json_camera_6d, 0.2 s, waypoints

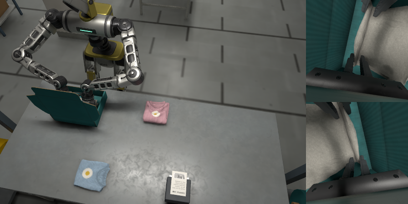R -533 62 1356, 2 85 53, -20 52 -83, 18. L -411 79 1346, -17 82 55, 12 -53 84, 18. Base. Camera 1207, 0 -54 -84
{"right": {"position": [-0.533, 0.062, 1.356], "rotation": [0.980, 0.090, -0.178, -0.199, 0.521, -0.830], "gripper": 0.018}, "left": {"position": [-0.411, 0.079, 1.346], "rotation": [-0.979, -0.203, 0.005, 0.115, -0.534, 0.837], "gripper": 0.018}, "base": [0.000, 0.000, 0.000]}

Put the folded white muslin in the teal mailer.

{"right": {"position": [-0.533, 0.065, 1.353], "rotation": [0.980, 0.089, -0.176, -0.197, 0.507, -0.839], "gripper": 0.021}, "left": {"position": [-0.411, 0.082, 1.342], "rotation": [-0.980, -0.200, 0.002, 0.109, -0.524, 0.844], "gripper": 0.021}, "base": [0.000, 0.000, 0.000]}
